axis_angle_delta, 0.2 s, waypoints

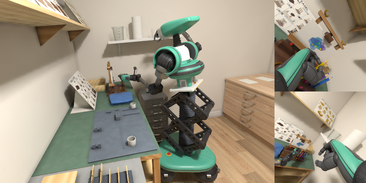R 363 -223 1244, 45 22 -86, 78 37 50, 9, tips 15 29 125, 15 64 126, 7 43 74, -10 40 66, -22 39 60. L 698 -22 918, 91 -41 2, -41 -91 1, 0, tips 17 -35 106, 19 -55 108, 6 -43 67, -10 -41 59, -21 -39 54. Base. Camera -416 1211 1315, 56 -75 -34, -82 -57 -8

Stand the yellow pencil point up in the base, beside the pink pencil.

right position: 0.0 0.0 0.0; thumb: 0.0 0.0 0.0; index: 0.0 0.0 0.0; middle: 0.0 0.0 0.0; ring: -0.1 0.0 0.0; little: 0.0 -0.1 0.0
left position: 0.0 0.0 -0.1; rotation: 0.20 -0.55 0.81 0.2; thumb: 0.0 -0.2 -0.1; index: 0.0 0.3 -0.2; middle: 0.0 0.0 0.0; ring: 0.0 0.0 0.0; little: 0.0 0.0 0.0
